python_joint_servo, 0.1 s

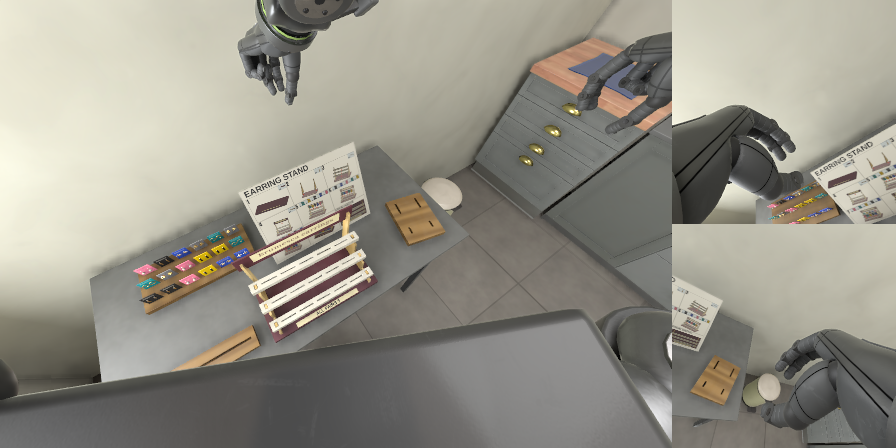R joints 75 105 -41 126 98 -80 26, 357 -399 1372, 1 0 -100, 100 0 1, 36, tips 13 15 104, 20 63 105, 5 63 105, -9 34 56, -18 32 50. L joints 143 4 -125 99 102 -77 110, 503 20 1351, 6 6 -100, -84 -53 -8, 20, tips 13 -23 104, 20 -56 105, 5 -56 105, -8 -34 55, -18 -33 50. Torso joints 921. Base. Camera 118 -10 1575, 51 -7 -86, -14 -99 0
right.servo_j([1.302, 1.837, -0.721, 2.205, 1.715, -1.402, 0.450])
right.gripper.move(0.036)
right.move_thumb(0.013, 0.015, 0.104)
right.move_index(0.020, 0.063, 0.105)
right.move_middle(0.005, 0.063, 0.105)
right.move_ring(-0.009, 0.034, 0.056)
right.move_little(-0.018, 0.032, 0.050)
left.servo_j([2.500, 0.074, -2.182, 1.722, 1.783, -1.340, 1.921])
left.gripper.move(0.020)
left.move_thumb(0.013, -0.023, 0.104)
left.move_index(0.020, -0.056, 0.105)
left.move_middle(0.005, -0.056, 0.105)
left.move_ring(-0.008, -0.034, 0.055)
left.move_little(-0.018, -0.033, 0.050)
torso.move(0.921)
base.move(0.000, 0.000, 0.000)

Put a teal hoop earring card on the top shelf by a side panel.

right.servo_j([1.299, 1.833, -0.725, 2.196, 1.712, -1.399, 0.445])
right.move_thumb(0.013, 0.014, 0.104)
right.move_index(0.020, 0.064, 0.105)
right.move_ring(-0.008, 0.034, 0.055)
right.move_little(-0.017, 0.032, 0.049)
left.servo_j([2.494, 0.066, -2.183, 1.709, 1.784, -1.341, 1.916])
left.move_thumb(0.013, -0.022, 0.104)
left.move_index(0.021, -0.055, 0.105)
left.move_middle(0.006, -0.056, 0.105)
left.move_ring(-0.008, -0.034, 0.056)
left.move_little(-0.018, -0.033, 0.049)
